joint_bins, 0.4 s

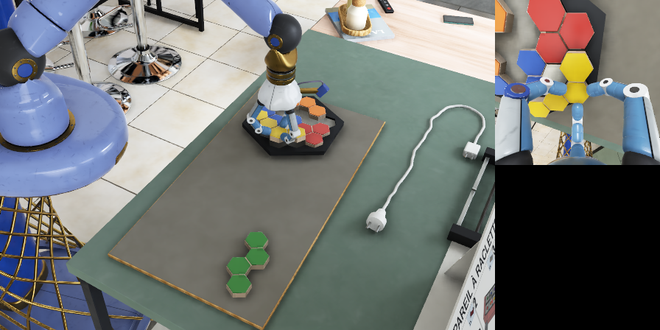R joints -52 53 -49 91 47 57 91, 544 177 49, 0 1 -100, -23 -97 -1, 32, tips 0 -26 133, 20 12 132, -20 11 133. Torso joints 510. Base. Camera 728 -795 864, -19 71 -68, 97 26 0

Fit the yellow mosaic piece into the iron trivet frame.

136 128 134 129 135 128 121 31 128 128 128 128 128 128 128 128 128 128 128 128 128
